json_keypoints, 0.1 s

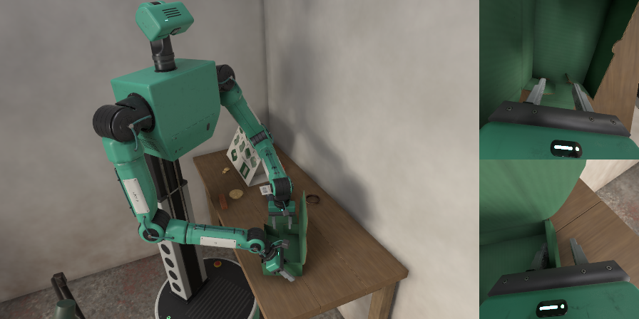R 529 0 28, 54 28 -80, 47 -88 0, 44. L 401 171 75, 0 -1 -100, -88 -48 0, 55. Base. Camera 910 -731 1016, -54 68 -50, 81 57 -9
{"right": {"points": [464.7, -33.5, 123.5, 514.2, 28.4, 27.8, 544.1, -28.4, 28.1]}, "left": {"points": [400.4, 171.9, 194.6, 367.6, 152.8, 74.7, 433.6, 189.1, 74.5]}, "base": [0.0, 0.0, 0.000]}

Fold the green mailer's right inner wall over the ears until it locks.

{"right": {"points": [464.6, -35.5, 122.1, 514.3, 26.4, 26.7, 544.3, -30.0, 27.1]}, "left": {"points": [398.7, 172.0, 191.9, 365.5, 153.4, 72.0, 432.1, 189.6, 71.9]}}
